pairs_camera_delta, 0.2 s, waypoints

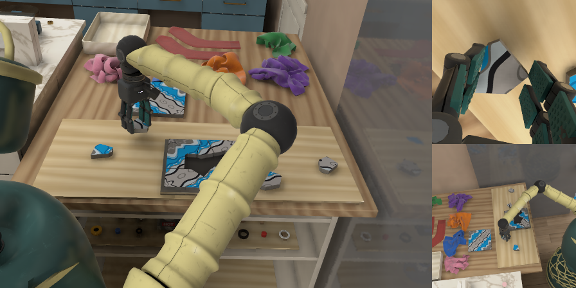R -242 -68 1257, -7 79 61, -72 38 -58, 50. Base. Camera 1615, 6 -79 -60

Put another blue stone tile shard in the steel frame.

position x=+62 y=+14 z=-14 rotation rx=-1.6 ry=+14.4 rz=+10.7 grip=-9 | base forward=+0 left=+0 turn_left=+0.0
